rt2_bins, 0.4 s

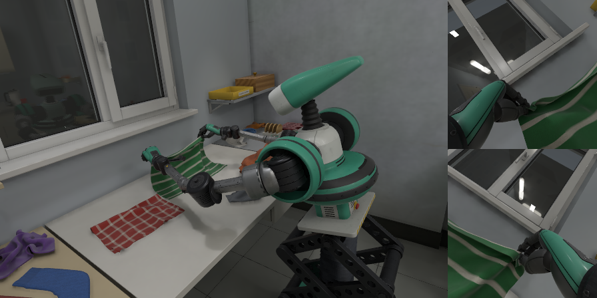R 859 -243 949, 77 23 -60, 57 17 80, 0, tips 14 51 120, 23 58 126, 4 51 124, -13 49 121, -28 51 109. L 861 125 948, 76 -24 -60, -57 20 -80, 0, tips 15 -45 125, 24 -53 126, 2 -47 126, -13 -47 122, -28 -49 110. Base. Camera -257 883 1442, 60 -72 -35, -78 -61 -9

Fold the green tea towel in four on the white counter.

0 130 128 117 129 131 129 255 128 128 128 128 128 128 128 128 128 128 128 128 128 128 128 130 128 118 128 131 127 255 128 128 128 128 128 128 128 128 128 128 128 128 128 128 128 128 128 128
